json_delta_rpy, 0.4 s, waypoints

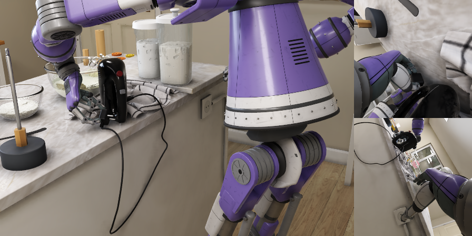R 333 -224 906, 64 16 -75, 30 85 43, 96, tips 15 -12 123, 21 106 124, 4 106 125, -13 107 122. L 343 314 899, -30 -72 -62, 55 -67 51, 32, tips 15 -22 124, 24 -66 125, 6 -72 125, -10 -43 56. Base. Camera -821 746 1346, 80 -49 -36, -53 -85 -2

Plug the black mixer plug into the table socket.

{"right": {"middle": {"middle_x": -0.1, "middle_y": 0.8, "middle_z": -0.1}, "ring": {"ring_x": 0.1, "ring_y": 0.0, "ring_z": 0.0}}, "left": {"position": {"x": 0.0, "y": 0.0, "z": -0.3}, "grip": 0.18, "thumb": {"thumb_x": 1.1, "thumb_y": -12.9, "thumb_z": -2.7}, "index": {"index_x": -0.3, "index_y": 2.9, "index_z": -0.7}, "middle": {"middle_x": -0.2, "middle_y": 8.9, "middle_z": -2.9}, "ring": {"ring_x": 0.0, "ring_y": 0.3, "ring_z": 0.2}}, "base": {"forward": 0.1, "left": 0.1, "turn_left": 0.0}}
